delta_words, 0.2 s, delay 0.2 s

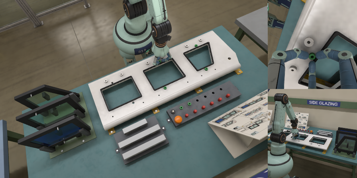R 69 809 612, 0 100 0, 40 0 -91, 20, tips 0 -18 132, 16 9 133, -16 9 133. Base. Camera 866, -10 88 47, 99 11 0

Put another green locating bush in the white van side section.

R right 23 up 24 near 47 open 9t500496500i504503500m496503500
